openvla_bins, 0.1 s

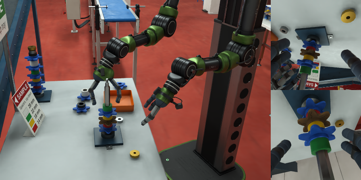R -125 45 1299, 9 99 -11, 100 -9 -1, 83, tips 0 -50 145, 12 50 147, -12 49 147. L 46 95 1217, -55 62 56, -21 55 -81, 83, tips 0 51 145, 12 -50 147, -12 -49 147. Base. Camera 809, 3 -89 -46

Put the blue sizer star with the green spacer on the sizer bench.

129 135 124 128 128 128 169 128 128 128 128 128 128 128 128 128 128 128 128 128 128 128 169 128 128 128 128 128 128 128 128 128 128 128 128
